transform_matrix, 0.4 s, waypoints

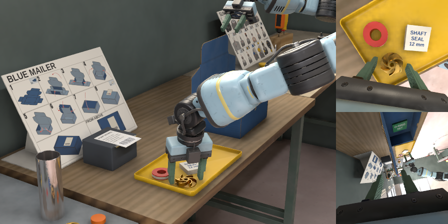R 605 -73 1083, -2 83 -56, -100 0 3, 44. L 427 537 804, 16 -14 -98, -66 -75 0, 70. Base. Camera -187 1602 1436, 50 -79 -34, -85 -53 0
right matrix: -0.027 -0.999 -0.017 0.605 -0.556 0.001 0.831 -0.073 -0.831 0.032 -0.556 1.083; gripper: 0.044
left matrix: 0.738 -0.656 0.158 0.427 -0.641 -0.755 -0.142 0.537 0.212 0.004 -0.977 0.804; gripper: 0.070
base: 0.000 0.000 0.000

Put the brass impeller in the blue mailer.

right matrix: -0.026 -1.000 -0.017 0.605 -0.556 0.000 0.831 -0.074 -0.831 0.032 -0.555 1.083
left matrix: 0.738 -0.656 0.158 0.427 -0.640 -0.755 -0.141 0.536 0.212 0.003 -0.977 0.802; gripper: 0.066
